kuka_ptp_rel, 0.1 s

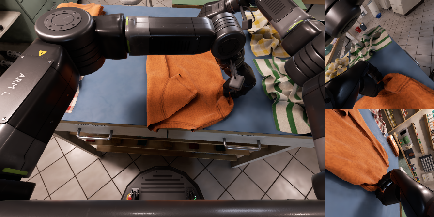R joints 86 23 -73 36 112 -65 -89, 704 -175 876, 34 4 -94, 5 100 6, 1, tips 16 42 122, 21 58 124, 4 58 124, -13 55 122, -28 57 109. L joints 94 -6 -93 80 90 -56 -4, 389 -217 875, 1 10 -99, 0 99 10, 1, tips 15 -42 122, 21 -57 125, 4 -58 124, -13 -54 122, -28 -55 109. Torso joints 231. Base. Head 0 56. Camera 111 -2 1300, 47 0 -88, 0 -100 0

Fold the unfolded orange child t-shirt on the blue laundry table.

R: PTP_REL {A1 0.07, A2 0.81, A3 -0.31, A4 1.88, A5 -0.58, A6 0.94, A7 1.30}
R: GRIP(0.0)
L: PTP_REL {A1 0.28, A2 0.46, A3 0.49, A4 0.68, A5 0.10, A6 0.01, A7 0.16}
L: GRIP(0.4)
